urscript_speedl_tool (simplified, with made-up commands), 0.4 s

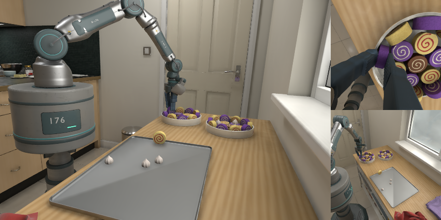R 49 281 1228, 0 100 -1, 59 0 -81, 19. Base. Camera 335, 1 23 97, 100 -3 0

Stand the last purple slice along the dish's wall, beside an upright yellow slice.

speedl(in_tool([0.001, 0.000, 0.012, 0.00, 0.00, 0.00]), a=5)
rq_move(202)
set_base([0.000, 0.000, 0.000])
